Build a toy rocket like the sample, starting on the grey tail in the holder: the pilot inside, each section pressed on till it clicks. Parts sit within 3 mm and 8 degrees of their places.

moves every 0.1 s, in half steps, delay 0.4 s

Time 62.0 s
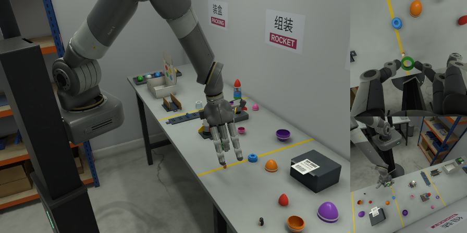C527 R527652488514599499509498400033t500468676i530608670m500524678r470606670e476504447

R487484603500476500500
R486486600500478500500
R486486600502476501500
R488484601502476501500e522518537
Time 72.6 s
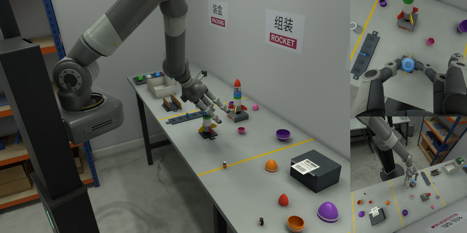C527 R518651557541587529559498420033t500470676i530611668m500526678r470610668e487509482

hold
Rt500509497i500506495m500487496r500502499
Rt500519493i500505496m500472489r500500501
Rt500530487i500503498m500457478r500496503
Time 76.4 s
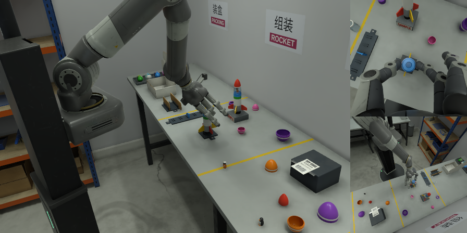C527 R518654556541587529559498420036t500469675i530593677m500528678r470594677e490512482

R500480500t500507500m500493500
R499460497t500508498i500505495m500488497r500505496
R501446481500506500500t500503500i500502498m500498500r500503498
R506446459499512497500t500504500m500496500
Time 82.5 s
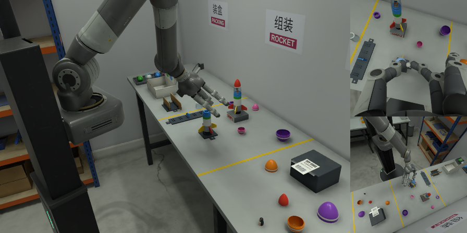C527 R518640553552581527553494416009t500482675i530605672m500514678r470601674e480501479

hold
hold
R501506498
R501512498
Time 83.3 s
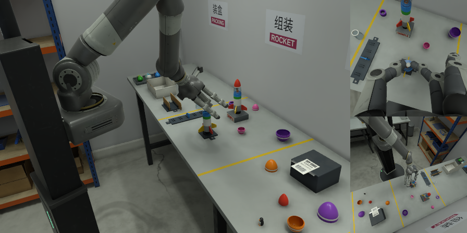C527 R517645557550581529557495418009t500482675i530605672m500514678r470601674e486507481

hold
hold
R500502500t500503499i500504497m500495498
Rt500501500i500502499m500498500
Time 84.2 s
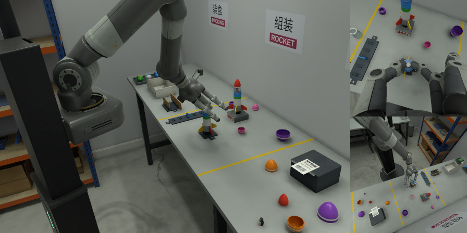C527 R517648557550581529557495418009t500482675i530605672m500514678r470601674e489510481

Ri500514490r500516490
Ri500515489r500518488
R500496500t500496500i500512491m500504500r500514490
R500480500t500488500i500507494m500512500r500509493
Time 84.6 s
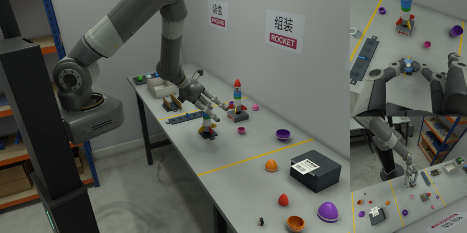C527 R517648557550581529557495418015t500479676i530605672m500517678r470601674e489511481

R499462502500498500500t500487500i500505496m500513500r500506495
R495446513500492500500
R490446530499484502500
R484474552499474502500e481482510
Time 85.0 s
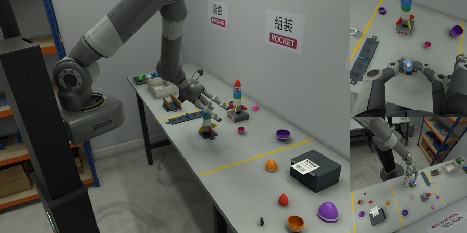C527 R517648557550581529557495418024t500475676i530619662m500522678r470619662e489510481

R479506569499466502500e516516515
R480522576499462504500e529532520
R478526577500460504500e529534525
R478526575501460503500e527534528
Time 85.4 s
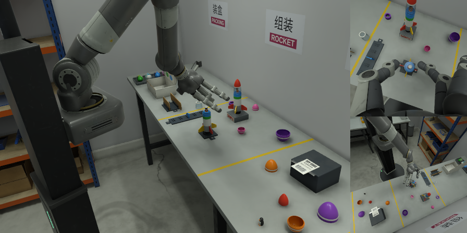C527 R516638560548582532562495421048t500463676i530624657m500535678r470624657e480501481

R485526576501460503500
R491528576503460503500
R495526578504460501500
R501526578504460500500
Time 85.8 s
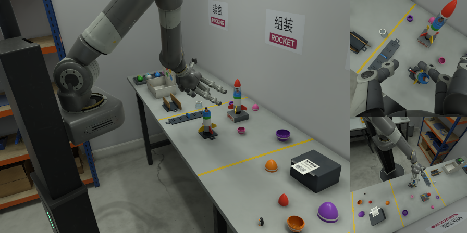C527 R511641576536583543581496442050t500462676i530624657m500535678r470624657e484506486

R507526578504460500500
R512528578506462500500
R516526578506462500500
R521526577506462500500
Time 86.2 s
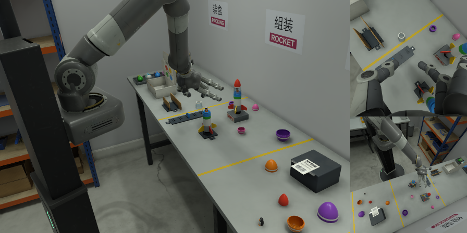C527 R508647594520583553595497469050t500462676i530624657m500535678r470624657e489513496

R521528577507462499500
R517538569507468499500
R516546556506474500500
R510544530504486500500
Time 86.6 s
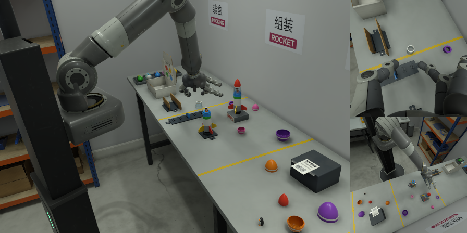C527 R510653611502581559600498498050t500462676i530624657m500535678r470624657e491522509

R504538510503496499500
R502520501
hold
R500500500
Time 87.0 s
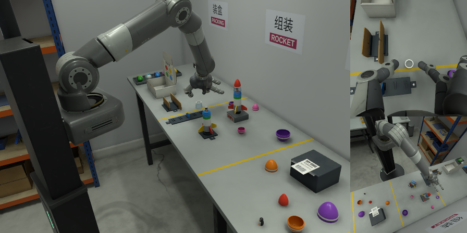C527 R514661627487578561597498524050t500462676i530624657m500535678r470624657e493537521

hold
R500502500
R498514499
R497528501
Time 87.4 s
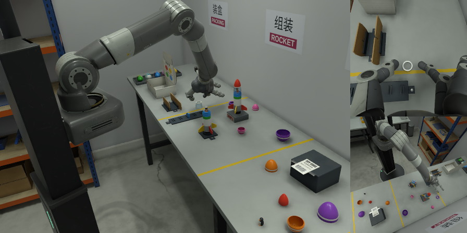C527 R514666628486578562597497526050t500462676i530624657m500535678r470624657e494543522

R497538503
R497540501
R500536500
R501530498
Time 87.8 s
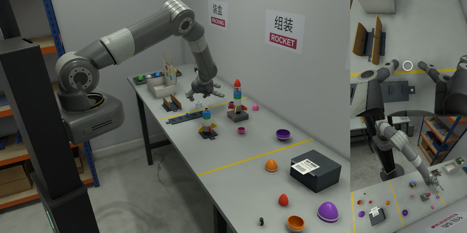C527 R514667628486578562597497526050t500462676i530624657m500535678r470624657e495544522

R500518500
hold
hold
hold
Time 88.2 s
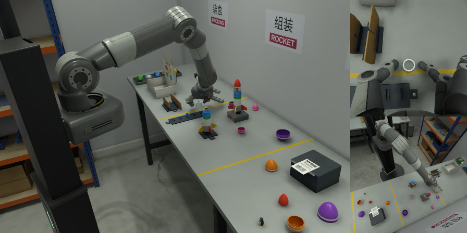C527 R514676628486578562597497526050t500462676i530624657m500535678r470624657e496551523

Rt500505500m500495500
hold
Rm500495500
Rt500504500m500495500
Rt500504500m500495500
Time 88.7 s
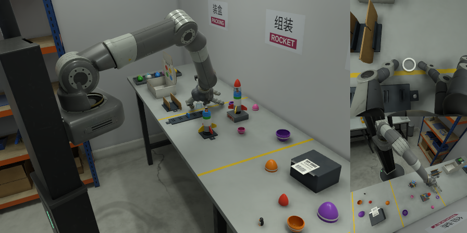C527 R514678628486577562597497526050t500462676i530624657m500535678r470624657e497553523

Rt500504500m500495500
Rt500504500m500495500
Rt500499500m500499500
Rt500502499i500499501m500495498r500499501
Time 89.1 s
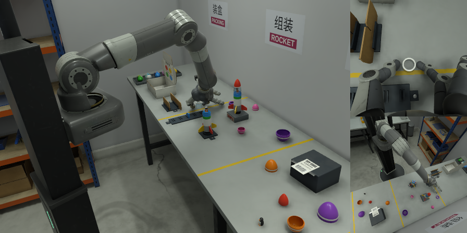C527 R514678628486577562597497526040t500467676i530624657m500530678r470624657e497553523

Rt500503499i500495504m500493498r500495504
R500490500t500505499i500493506r500492506
R500470500i500492507r500492507
R501446498i500492506r500492506
R499426497r500492506
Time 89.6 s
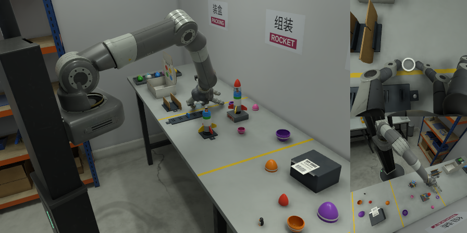C527 R514678628486577562597497526034t500469676i530624657m500526678r470624657e497553523

R497412490500504500500
R494406478499510502500t500505499i500501499m500493498r500494504
R490412461499518502500i500503498r500495503
R487426441500526500500
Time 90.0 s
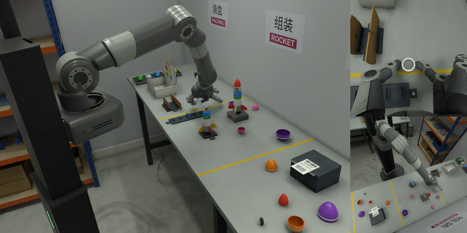C527 R514673629486577562597497526032t500470676i530618663m500525678r470617663e496547522

R482446426500532500500r500496502
R481464419499536502500r500496502
R483476420499538502500
R486484421500538500500r500496502
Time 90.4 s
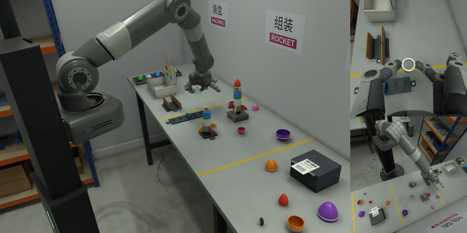C527 R513654625490577562598497520032t500470676i530607671m500525678r470609669e491528516

R491484421500538500500
R495482421500538500500
R501482423500538500500
R509484424500538500500e495490442
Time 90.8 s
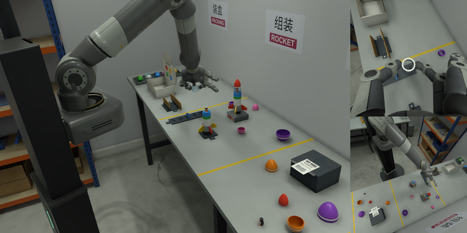C527 R509643606509578563599497490032t500470676i530609670m500525678r470604672e491517497

R515484424500538500500
R520484424499540502500
R522484425499540502500
R523484425500538500500e476474473
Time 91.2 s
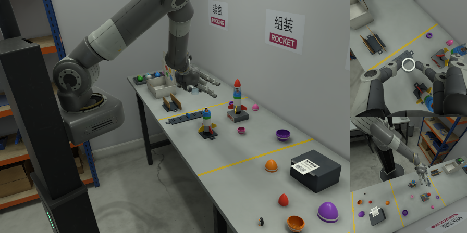C527 R508639589527577557592497461032t500470676i530609670m500525678r470601673e492515479

R525494428500536500500e486486477
R523510436498532499500e497500486
R517524457498524499500
R507534481
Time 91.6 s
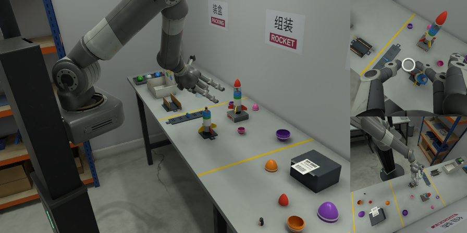C527 R512635571542578547577498436032t500470676i530609670m500525678r470601673e489510470

R504530495
hold
R500502500
hold
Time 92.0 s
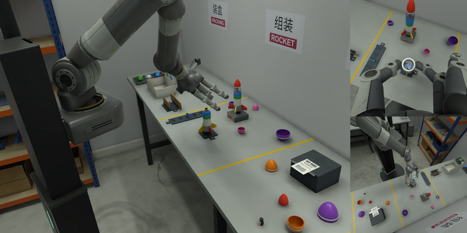C527 R517636557552578536559498420032t500470676i530609670m500525678r470601673e488510466

R499500502500502500500
hold
R500500500500500500500
R501506498
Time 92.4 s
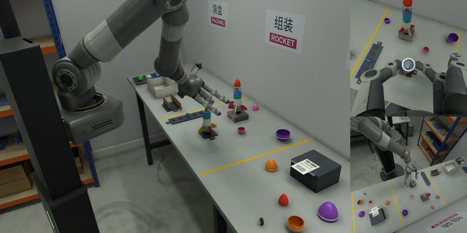C527 R518640557552577535559497419032t500470676i530609670m500525678r470601673e490514466

R501514498
R502522501
R502528501
R500530500
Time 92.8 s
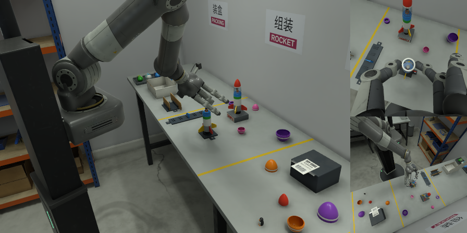C527 R518640557553577535558497419032t500470676i530609670m500525678r470601673e490514466

R498530499
R500522500e516528498
R500510500
hold
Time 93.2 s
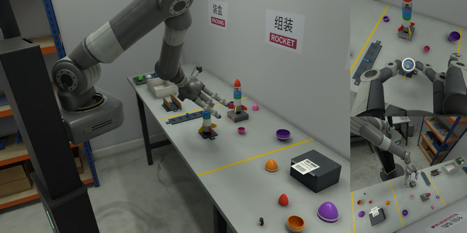C527 R518645557553578535558497419032t500470676i530609670m500525678r470601673e494518467

hold
hold
Rt500512497i500504497m500482494r500503498
Rt500523492m500466485
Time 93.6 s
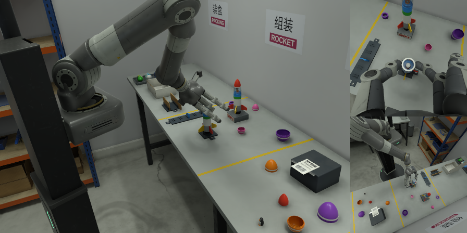C527 R518649557553577535558497419032t500470676i530609670m500525678r470601673e497523467

Rt500532486i500502498m500454475r500501500
Ri500501499m500454475r500496502
R501506498t500532486i500499500m500453475r500494503
R501510498
R501512498t500531487r500496502
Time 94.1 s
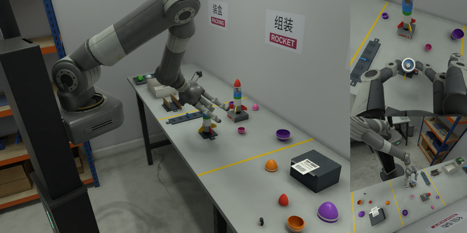C527 R518649557553577535558497419030t500471675i530609669m500525678r470602672e497523467

R500516500
R500520500
R501522498
R499522497
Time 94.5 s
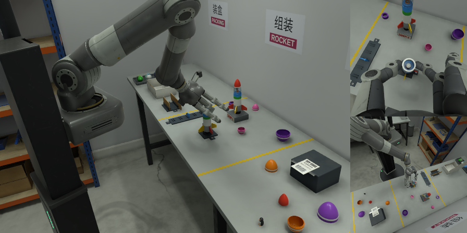C527 R518649557553577535558497419029t500473675i530604673m500525677r470598674e497524467

R501524498i500505497r500499501
R501524498
hold
hold
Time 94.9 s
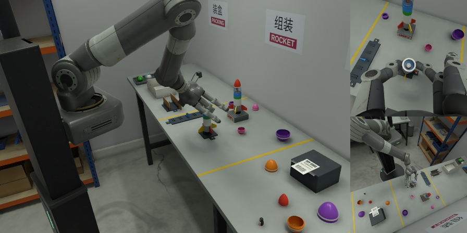C527 R518650557553577536558497419029t500473675i530602674m500525677r470596676e498525467

hold
R501516498
R501508498
R500504500
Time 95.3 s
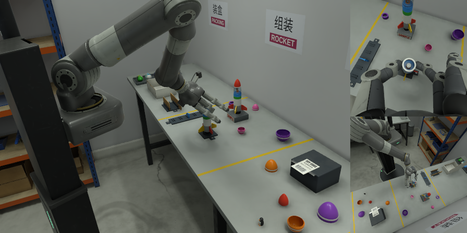C527 R518650557554576536558497419029t500473675i530606672m500525677r470595676e498525467

R500498500
R501496498
R502494501
R500494500
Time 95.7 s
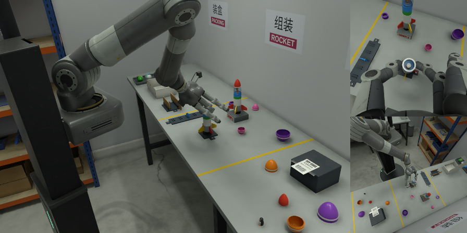C527 R518650557553577536558497419029t500473675i530607671m500525677r470595677e497524467

hold
R500498500
hold
hold
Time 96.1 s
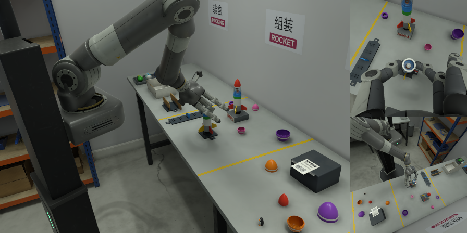C527 R518649557553577535558497419029t500473675i530607671m500525677r470595677e496522467

hold
R500504500t500516495m500474490
R500506500t500499500m500499500
R500506500t500499500m500501500
Rt500498500m500502500
R498500499t500497500m500503500
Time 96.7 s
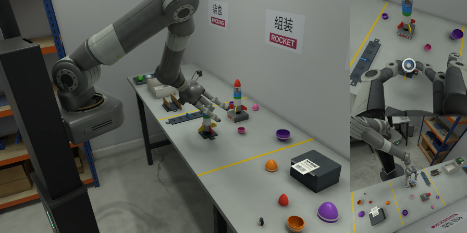C527 R518648557553577535558497419029t500473675i530607671m500525677r470595677e496522467

Rt500493500i500505497m500507500r500508496
Rt500491500i500507495m500508500r500517491
Rt500494501i500514489m500505500r500517490
R500498500t500499501m500501500r500515490
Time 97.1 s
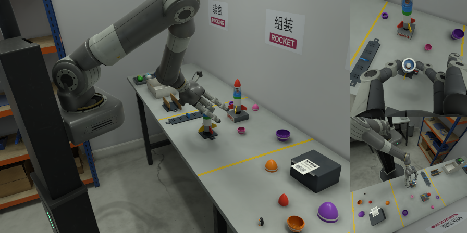C527 R518649557553577535558497419034t500470675i530607671m500527678r470595677e496523467

R500480500i500509492e490484494
R501458498i500506495r500509493e475462492
R504436491501506503500t500501500i500504496r500507495e455434493
R508428480501514503500r500506495e441420491
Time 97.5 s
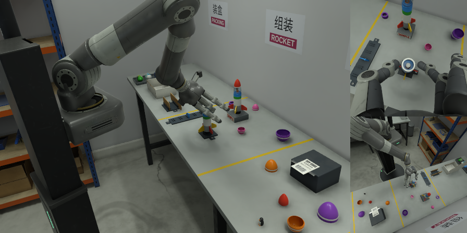C527 R518649557553577535558497419048t500463675i530613667m500534678r470610669e496523467

R518454455501530507500i500501499r500505496e450440491
R529488432504546512500r500507494e470468490
R538508422503552514500r500507494e484486491
R536516420503554514500e492492493
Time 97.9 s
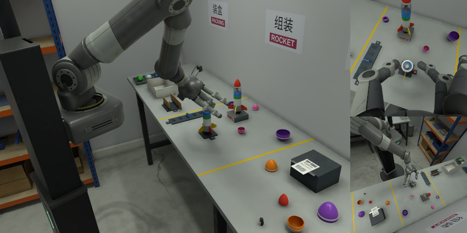C527 R518643556553577535558498418046t500464676i530623659m500534678r470614666e491514466

R534516421503554514500e494494493
R536516420501554513500e496496494
R536518420501554513500e498500495
R536518420502554512500e500502494
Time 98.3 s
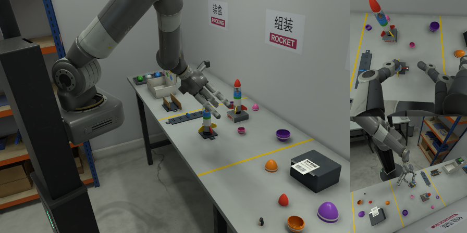C527 R524636542555581520529503404046t500464676i530624657m500534678r470622659e483505463

R536516422502552512500e503504493
R536516420502554512500e507508492
R536516420501554509500e510512491
R536516420499554508500e512518492
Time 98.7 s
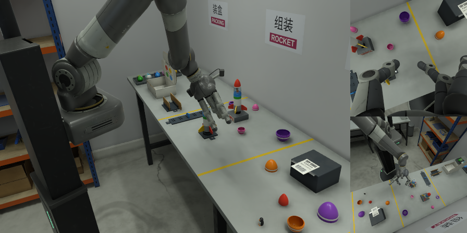C527 R532639524550587500488507401046t500464676i530624657m500534678r470624658e482505461

R536516420499554508500e516520493
R538516421498554506500e517522494
R539518419496554505500e521528496
R536518420496554505500e523530496
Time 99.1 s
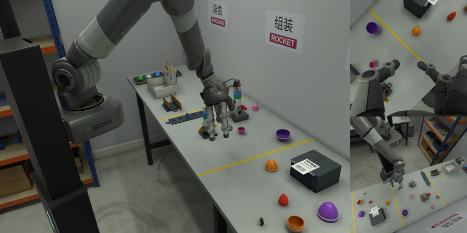C527 R539643506539591483448506415046t500464676i530624657m500534678r470624658e483506459

R536516420496554505500e525532497
R538516421494554504500e525538497
R538516421493554501500e527542498
R536516420493554501500
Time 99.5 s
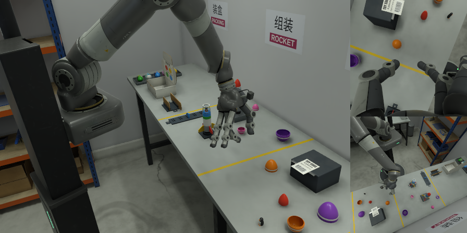C527 R547647488524592469418502443046t500464676i530624657m500534678r470624658e487512457

R537516418493554501500
R537518418490554503500
R539518419490554503500
R538520422493552501500e530574495
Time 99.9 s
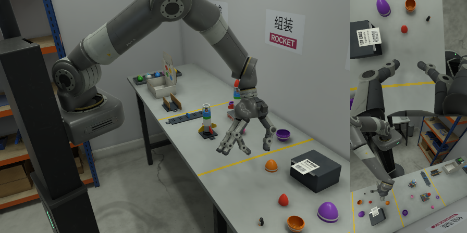C527 R555651470506591459402498482046t500464676i530624657m500534678r470624658e492520456

R533528427494546500500e527584485
R527536438494540500500e523592479
R517540464496524500500e514576480
R506538485e509552484
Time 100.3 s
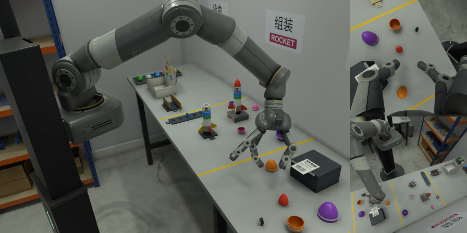C527 R562654454488589456402496519046t500464676i530624657m500534678r470624658e499532456

R501522498498500499500e502526490
hold
hold
hold
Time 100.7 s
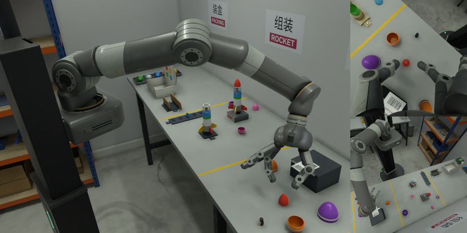C527 R568662439471587459414496552046t500464676i530624657m500534678r470624658e504551452

R499516497
R498534495
R500544496
R501546498
